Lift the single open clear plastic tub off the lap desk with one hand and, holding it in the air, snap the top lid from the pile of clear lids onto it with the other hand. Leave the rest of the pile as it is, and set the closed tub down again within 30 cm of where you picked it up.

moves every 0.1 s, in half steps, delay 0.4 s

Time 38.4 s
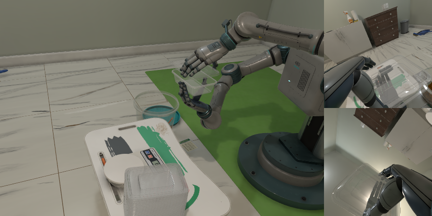C532 R535614481497400506412500453093t515490622i521601620m504600623r488602621l471603597e595637561 L537598476484594531592503540093t515523616i521387613m504383617r488383613l472396596e638558417

L502514501
L500508500
hold
L501502498
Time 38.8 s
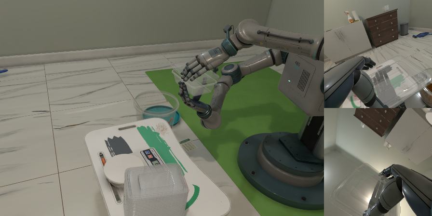C532 R535614481497400506412500453093t515490622i521601620m504600623r488602621l471603597e595637561 L538601476481592533591505540093t515523616i521387613m504383617r488383613l472396596e639560415

hold
Rt498521502m500493501r501496501 L500500500
hold
L500504500
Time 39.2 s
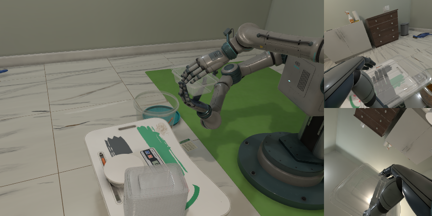C532 R535614481497400506412500453093t515490622i521601620m504600623r488602621l471603597e595637561 L538604477480592533591505540093t515523616i521387613m504383617r488383613l472396596e639560414

L500510500
L500512500
L500510500
L500510500
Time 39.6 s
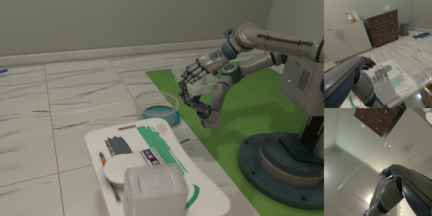C532 R535614481497400506412500453093t514490622i521601620m504600624r488601621l471603597e595637561 L539604477480592533591505540093t515523616i521387613m504383617r488383613l472396596e639560414

L502512501
L500498500
hold
Rt500521502r499497501
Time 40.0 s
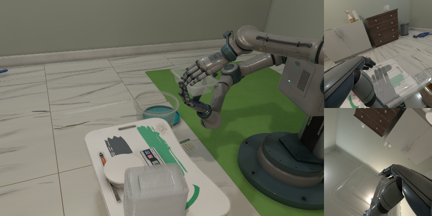C532 R535614481497400506412500453093t514490622i521601620m503600624r488601621l471603597e595637561 L539606477480592533591505540093t515523616i521387613m504383617r488383613l472396596e638561414

hold
hold
hold
L501502498
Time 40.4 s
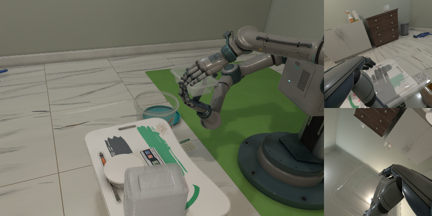C532 R535614481497400506412500453093t514490622i521601620m503600624r488602621l471603597e595637561 L539606477480592533591505541093t515523616i521387613m504383617r488383613l472396596e638561414

L502504497
L502504497
hold
L498502503
L496500509
hold
